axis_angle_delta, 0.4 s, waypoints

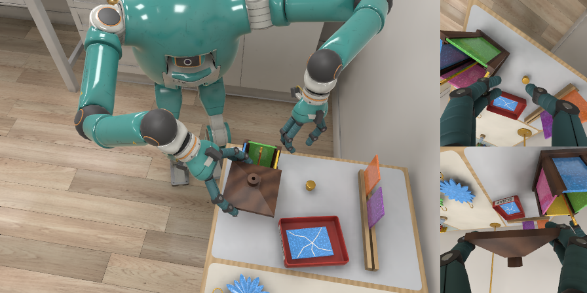R 656 48 983, 29 66 -69, -92 40 0, 110, tips 0 -65 145, 12 60 146, -12 63 147. L 536 242 935, 18 -8 -98, -16 98 -11, 40, tips 0 29 145, 12 -28 147, -12 -28 146. Base. Camera 1018 -67 1691, -55 11 -83, 17 98 1

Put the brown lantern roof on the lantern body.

right position: -11.6 5.1 -0.2; rotation: -0.17 0.85 0.50 0.8; gripper: 9.5; thumb: 0.0 3.3 0.2; index: 0.0 -2.3 0.3; middle: 0.0 -2.9 0.2
left position: 5.8 4.2 -8.6; rotation: 0.16 0.50 0.85 21.3; gripper: 4.0; thumb: 0.0 0.0 0.0; index: 0.0 -0.1 0.0; middle: 0.0 0.0 0.0
base: 0.0 0.0 0.0
